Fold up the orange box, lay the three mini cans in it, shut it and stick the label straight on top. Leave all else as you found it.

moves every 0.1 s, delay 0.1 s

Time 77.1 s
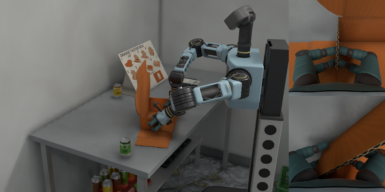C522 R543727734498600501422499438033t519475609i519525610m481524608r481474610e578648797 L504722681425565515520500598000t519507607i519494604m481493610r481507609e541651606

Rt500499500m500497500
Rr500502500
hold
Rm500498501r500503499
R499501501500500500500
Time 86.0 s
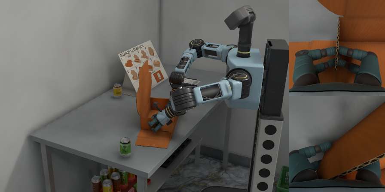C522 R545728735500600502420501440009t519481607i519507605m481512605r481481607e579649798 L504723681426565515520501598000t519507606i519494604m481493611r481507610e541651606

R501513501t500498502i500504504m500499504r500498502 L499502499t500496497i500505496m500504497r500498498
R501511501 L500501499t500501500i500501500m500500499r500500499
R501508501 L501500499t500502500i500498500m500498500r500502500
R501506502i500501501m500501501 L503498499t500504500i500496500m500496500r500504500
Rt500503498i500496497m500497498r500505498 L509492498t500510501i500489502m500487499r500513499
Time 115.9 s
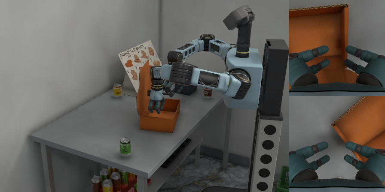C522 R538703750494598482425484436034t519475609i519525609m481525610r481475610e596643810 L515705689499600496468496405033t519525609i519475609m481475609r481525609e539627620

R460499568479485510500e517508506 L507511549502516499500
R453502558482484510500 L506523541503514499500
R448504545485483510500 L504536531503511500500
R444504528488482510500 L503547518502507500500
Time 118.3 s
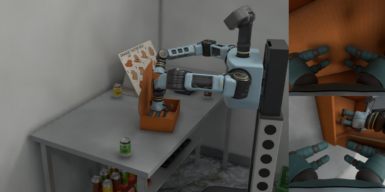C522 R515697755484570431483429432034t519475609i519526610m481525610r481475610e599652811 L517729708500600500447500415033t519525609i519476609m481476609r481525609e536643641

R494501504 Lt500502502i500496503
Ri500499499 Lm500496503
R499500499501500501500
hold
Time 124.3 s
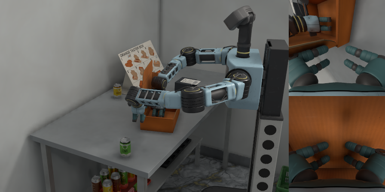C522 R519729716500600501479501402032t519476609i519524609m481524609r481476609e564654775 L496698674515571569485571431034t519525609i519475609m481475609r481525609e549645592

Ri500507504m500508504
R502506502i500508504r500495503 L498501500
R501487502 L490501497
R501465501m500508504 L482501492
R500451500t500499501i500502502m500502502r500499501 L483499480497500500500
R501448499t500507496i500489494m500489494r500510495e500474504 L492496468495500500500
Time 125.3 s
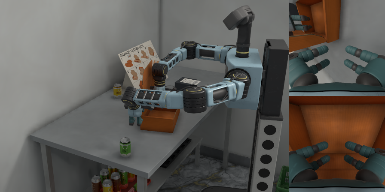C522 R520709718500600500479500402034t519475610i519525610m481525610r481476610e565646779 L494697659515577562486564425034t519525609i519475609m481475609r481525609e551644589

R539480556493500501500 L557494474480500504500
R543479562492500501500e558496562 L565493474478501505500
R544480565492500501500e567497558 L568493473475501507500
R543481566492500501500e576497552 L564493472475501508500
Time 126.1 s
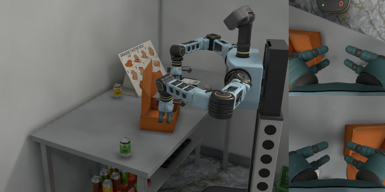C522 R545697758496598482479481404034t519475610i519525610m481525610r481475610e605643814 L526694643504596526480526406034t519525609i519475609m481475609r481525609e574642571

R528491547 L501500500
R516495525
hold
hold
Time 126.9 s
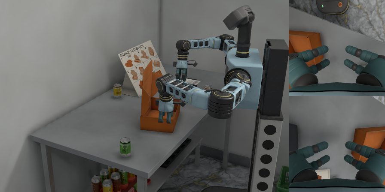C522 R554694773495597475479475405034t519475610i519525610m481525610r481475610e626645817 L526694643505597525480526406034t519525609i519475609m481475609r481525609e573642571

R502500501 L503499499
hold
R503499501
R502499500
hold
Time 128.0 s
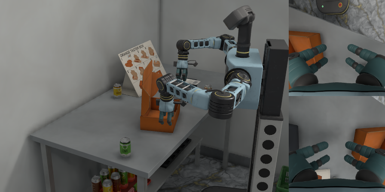C522 R554694773495597476479475405034t519475610i519525610m481525610r481475610e627645817 L527694643505597525480526406053t519535621i519466620m481466620r481534620e574642571

Li500479504m500479504r500521504
Lt500508500
hold
hold
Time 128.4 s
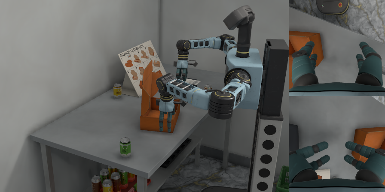C522 R554694773495597476479475405034t519475610i519525610m481525610r481475610e627645817 L527694643505597525480526406112t519564631i519436631m481436631r481564631e574642571

Rt500499502i500501502m500501502r500498502
Rt500491511i500509511m500509511r500491511
Rt500478519i500524520m500524520r500476520
Rt500466518i500532519m500532519r500468519
Rt500471511i500528512m500528512r500472512
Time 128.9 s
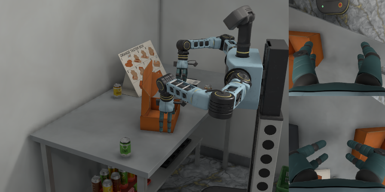C522 R554694773495597476479475405053t519465621i519534620m481534620r481466620e627645817 L527694643505597525480526406112t519566631i519434631m481434631r481566631e574642571

Rt500484503i500521503m500521503r500479503
Rt500492500
Rt500497499
Rt500498499
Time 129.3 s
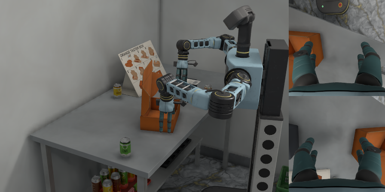C522 R554694773495597476479475405112t519436632i519564631m481564631r481436631e627645817 L527694643505597525480526406112t519566631i519434631m481434631r481566631e574642571

R501499500 L501499500
R501495500e500496500 L501495500e499494501
R501488500e500489500 L501488500e499488501
R501480500e499482500 L501480499e499481501
R501474499e499477500 L501474499e499477501
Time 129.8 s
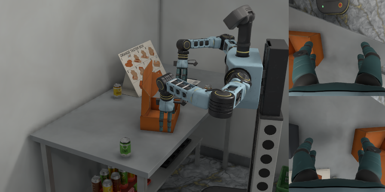C522 R554693773495597476479475405112t519434631i519566631m481566631r481434631e627644817 L526692643505597525480526406112t519566631i519434631m481434631r481566631e574640571

R501471499e499475500 L501471499e499475501
R501471499e499475500 L501472500e499475501
R501474500e499477500 L501474500e499476501
R501478500e499479500 L501478500e499478501
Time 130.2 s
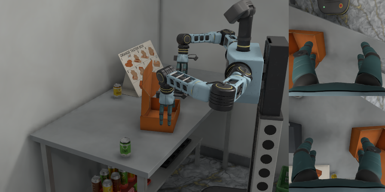C522 R554684773495597476479475405112t519434631i519566631m481566631r481434631e627636817 L527683643505597525480526406112t519566631i519434631m481434631r481566631e574633571

R501479500e499480500 L501479500e499479500
R501479500e499479500 L501478500e499479500
R501477500e499477500 L501477499e499477500
R501475500e500474500 L501475499e499475500
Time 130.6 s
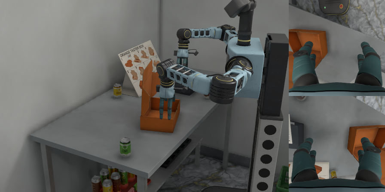C522 R554676773495597476479475405112t519434631i519566631m481566631r481434631e627629817 L526676643505597525480526406112t519566631i519434631m481434631r481566631e574625571

R501472500e499472500 L501472499e499472500
R501471499e499471500 L501471500e499470501
R501472499e499471500 L501472500e499470501
R501472499e499471500 L501472500e499471501
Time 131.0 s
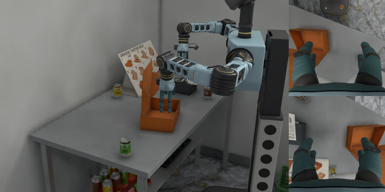C522 R554667773495597476479475405112t519434631i519566631m481566631r481434631e627620817 L526667643505597525480526406112t519566631i519434631m481434631r481566631e574617571

R501472500e500472500 L501472500e499472501
R501473500e500473500 L501473500e499473501
R501474500e499475500 L501474500e499474501
R501476500e499477500 L501477499e499476500
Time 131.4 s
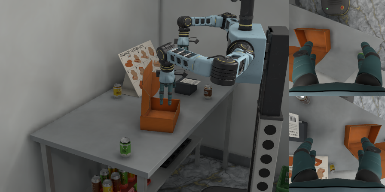C522 R554658773495597476479475405112t519434631i519566631m481566631r481434631e627611817 L526658643505597525480526406112t519566631i519434631m481434631r481566631e574607571

R501479500e499477500 L501479499e499477500
R501484500e500478500 L501484499e499479500
L502490500
hold
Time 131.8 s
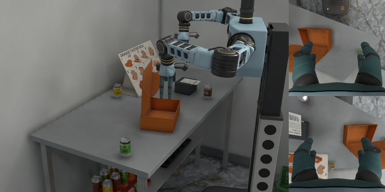C522 R554651773495597476479475405112t519434631i519566631m481566631r481434631e627603817 L526651643505597525480526406112t519566631i519434631m481434631r481566631e574599571

hold
hold
R511510520506510494500t500504500i500495500m500495500r500505500
R521522540512521488500t500512500i500488500m500488500r500513500
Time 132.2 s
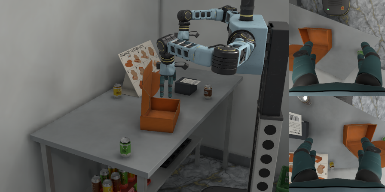C522 R554650773495597476479475405112t519434631i519566631m481566631r481434631e627601817 L527650643505597525480526406112t519566631i519434631m481434631r481566631e574598571

R530533556518529484500t500512500i500488500m500488500
R533536561521533484500m500492500r500508500 L501499500
R534537563523533485500t500509501i500485502m500485502r500515502
R534537563525534487500t500503500i500497500m500497500r500503500
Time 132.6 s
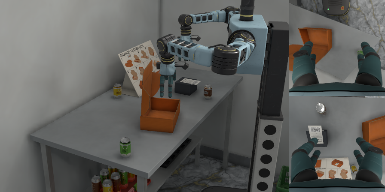C522 R563661791507600494448499415090t519447631i519554631m481554631r481446631e632603817 L527650643505597525480526406112t519566631i519434631m481434631r481566631e574598571

R533537562526533489500t500511501i500484501m500483501r500517501
R533537562528533491500t500498500i500503499m500503499r500497499
R533537562529532493500t500497499
R532535560529530495500
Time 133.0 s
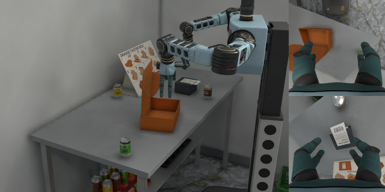C522 R573673813521596517422527444076t519453632i519545632m481545632r481455632e635604817 L526650643505597525480526406112t519566631i519434631m481434631r481566631e574598571

R524525543521521497500i500504499m500504499
hold
R505503507505504500500
hold
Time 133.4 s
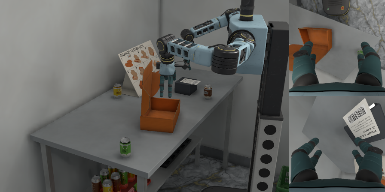C522 R581681827530590531413540471085t519449631i519551631m481551631r481450631e635605817 L526650643505597525480526406112t519566631i519434631m481434631r481566631e574598571

hold
hold
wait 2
B502499506
B505498516
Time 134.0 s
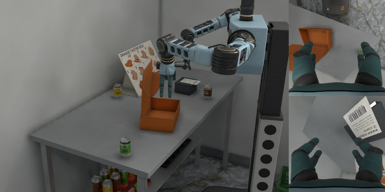C522 R581681827530590532413540471086t519449631i519551631m481551631r481450631e635605817 L526650643505597525480526406112t519566631i519434631m481434631r481566631e574598571

B508496528
B511495539
R500500500 B514494549
B518493558
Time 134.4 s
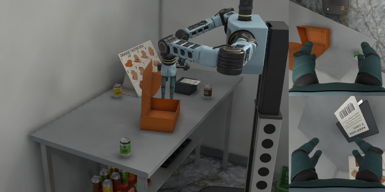C522 R568681825528590534415540465086t519449631i519551631m481551631r481450631e623605819 L527650638504597526487526404112t519566631i519434631m481434631r481566631e579598569

B520492566
B522492573
B523492578
B524491582
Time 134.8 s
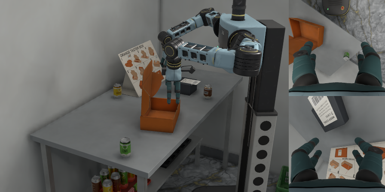C522 R537681815521590539423540450086t519449631i519551631m481551631r481450631e592605819 L531650624499597526504526404112t519566631i519434631m481434631r481566631e595598566

B525491583
B525491583
B524491580
B523491577
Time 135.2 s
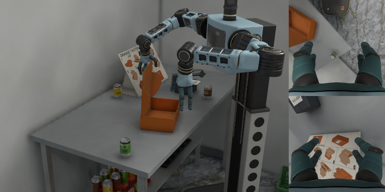C522 R500681794512590543437540434086t519449631i519551631m481551631r481450631e553605811 L539650607493597525527526407112t519566631i519434631m481434631r481566631e615598565

B521492571
B519493564
B516494556
B514494547
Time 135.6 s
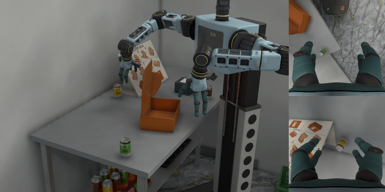C522 R472681769503590544452540422086t519449631i519551631m481551631r481450631e521605797 L550650594488597523546526415112t519566631i519434631m481434631r481566631e632598569

B511495536
B507497525
B504499513
hold
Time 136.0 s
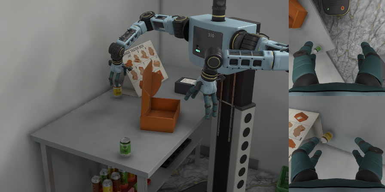C522 R460681754498590544461540417086t519449631i519551631m481551631r481450631e505605786 L556650588485597521555526420112t519566631i519434631m481434631r481566631e641598573

hold
hold
hold
R500502502501502502500
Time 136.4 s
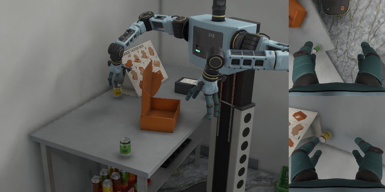C522 R460681753497590544461540417086t519449631i519551631m481551631r481450631e504605786 L557650588485597521555526421112t519566631i519434631m481434631r481566631e642598573

R501511509509512509500
R502522517517523519500
R502530524524530527500
R502533526526532533500
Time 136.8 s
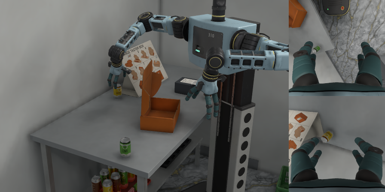C522 R460684755495586552449542425086t519449631i519551631m481551631r481450631e502606784 L557650588485597521555526421112t519566631i519434631m481434631r481566631e642598573

R501534527525530536500
R502535527525528539500
R502535528524524542500
R502533527523521542500
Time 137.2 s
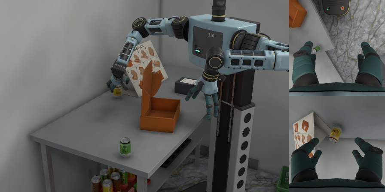C522 R459695764489564576413531462086t519449631i519551631m481551631r481450631e495613775 L557650587485597521555526421112t519566631i519434631m481434631r481566631e642598573

R502523519516513531500
hold
hold
hold
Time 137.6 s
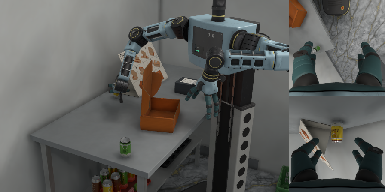C522 R459703772485541590401501483086t519449631i519551631m481551631r481450631e492623766 L557650587485597521555526421112t519566631i519434631m481434631r481566631e642598573

R501500501500500500500
hold
hold
hold
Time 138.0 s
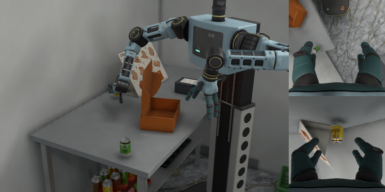C522 R459704772484541590401500483086t519449631i519551631m481551631r481450631e492623766 L557650587485597521555526421112t519566631i519434631m481434631r481566631e642598573

R498507515t500506500i500495500m500495500r500504500e500499500
R496514529
R495518538t500506500i500495500m500495500r500504500
R495518537t500506500i500495500m500495500r500505500
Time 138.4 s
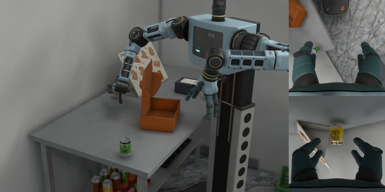C522 R458706777485540590401500483077t519454631i519547631m481547631r481452631e492623766 L557650587485597521555526421112t519566631i519434631m481434631r481566631e642598573

R495515532t500506500i500495500m500495500
R496512527t500506500i500495500m500495500r500505500
R497509522t500506500i500495500m500495500r500505500
R499507518t500505500i500495500m500495500r500505500
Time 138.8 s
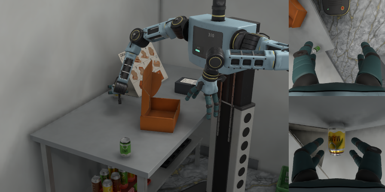C522 R456712788485540590401500483065t519461631i519542631m481542631r481457631e493625767 L557650588485597521555526421112t519566631i519434631m481434631r481566631e642598573

R499504511t500505500i500495500m500495500r500505500
Rt500505500i500495500m500495500r500505500
Rt500505500i500495500m500495500r500505500
Rt500505500i500495500m500495500r500505500
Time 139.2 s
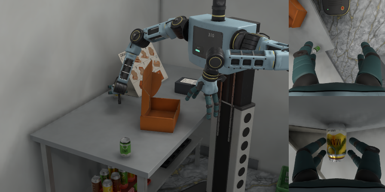C522 R456713791485541590401500483053t519467631i519537631m481537631r481463631e494625768 L557650588485597521555526421112t519566631i519434631m481434631r481566631e642598573

Rt500505500i500495500m500495500r500505500
Rt500499500i500495500m500495500r500505500
Ri500495500m500499500r500505500
Ri500495500r500505500
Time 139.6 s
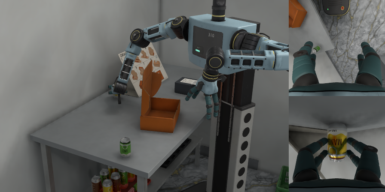C522 R456713791485541590401500483045t519470631i519532631m481533631r481468631e494625768 L557650587485597521555526421112t519566631i519434631m481434631r481566631e642598573

Ri500495500r500501500
Rt500504500i500494499m500494499r500506499
Rt500509498i500488497m500487497r500513497
R501500501t500512497i500483495m500482496r500519495
Rt500510498
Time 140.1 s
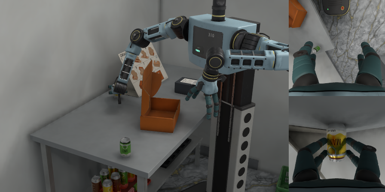C522 R456713791485541590401500483042t519470631i519529631m481531631r481468631e494625768 L557650588485597521555526421112t519566631i519434631m481434631r481566631e642598573

hold
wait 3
R501489501
R501478500
R501469497497501503500
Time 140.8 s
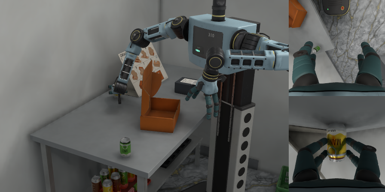C522 R456713791484541590401500483041t519471630i519528631m481530631r481469631e494625768 L557650587485597521555526421112t519566631i519434631m481434631r481566631e642598573

R501466490492501506500
R501466474482503513500
R501465459472505520500
R501462446463509525500
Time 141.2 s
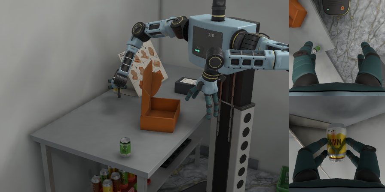C522 R456703788483547586401493484041t519471630i519528631m481530631r481469631e497616776 L557650588485597521555526421112t519566631i519434631m481434631r481566631e642598573

R500459441458511527500
R501458439455513526500
R500458439454515524500e537477529
R501458439452516521500e538484524
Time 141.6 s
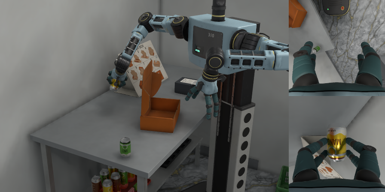C522 R456691769473575560407463505041t519471630i519528631m481530631r481469631e506605787 L557650588485597521555526421112t519566631i519434631m481434631r481566631e642598573

R500461442454516518500
R501472459466512512500
R501485477
R500494492
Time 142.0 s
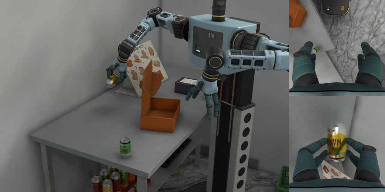C522 R456679750463590523420456542041t519471630i519528631m481530631r481469631e518600794 L557650588485597521555526421112t519566631i519434631m481434631r481566631e642598573

R500499498
hold
hold
hold
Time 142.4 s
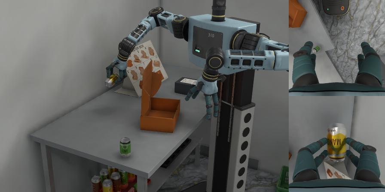C522 R456678748462591519422458546040t519471630i519528631m481530631r481469631e519600795 L557650587485597521555526421112t519566631i519434631m481434631r481566631e642598573

R502499500500500501500
hold
hold
hold
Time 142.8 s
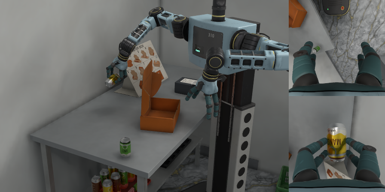C522 R456678748461590519422457546040t519471630i519528631m481530631r481469631e519600795 L557650588485597521555526421112t519566631i519434631m481434631r481566631e642598573

R501499500
B498501494
B496502485
B492504472
B489505462
